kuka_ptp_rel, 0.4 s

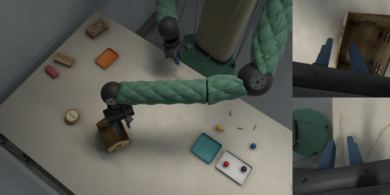R joints 0 11 -44 113 24 -96 120, 422 98 851, -11 29 -95, 94 34 0, 24. L joints 47 25 -70 77 36 -90 -62, 831 155 861, 12 30 -95, 93 -36 0, 34. Torso joints 945. Camera 1079 523 2114, -30 -29 -91, -70 72 0

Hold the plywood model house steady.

L: PTP_REL {A1 0.01, A2 -0.06, A3 0.00, A4 -0.05, A5 0.06, A6 -0.05, A7 -0.02}
L: GRIP(0.1)
